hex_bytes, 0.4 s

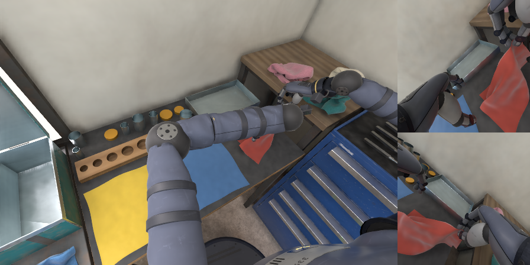R 374 508 535, -5 100 7, -61 -8 79, 0, tips 17 41 123, 24 55 125, 6 53 124, -10 43 56, -21 42 51. L 224 537 433, -2 100 4, 39 5 -92, 75, tips 15 -2 124, 23 -91 126, 6 -91 125, -10 -40 66, -21 -39 60. Base. Camera 665, 6 80 60, 100 -8 0

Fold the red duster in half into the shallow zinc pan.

800800800800800800FFF80080080080080080080080080080080080080080080086285890F7D47FF7FE395800800800800800800800800800800800800800800800800800800
